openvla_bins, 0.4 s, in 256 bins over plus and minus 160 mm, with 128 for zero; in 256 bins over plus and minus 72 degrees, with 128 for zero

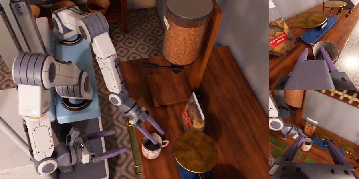R -60 176 931, 87 -16 47, 48 54 -69, 80. L 99 200 1138, 68 72 16, -58 65 -48, 44. Camera 1938, 1 -59 -81

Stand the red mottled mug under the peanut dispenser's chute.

128 128 128 128 128 128 255 128 128 128 128 128 128 1
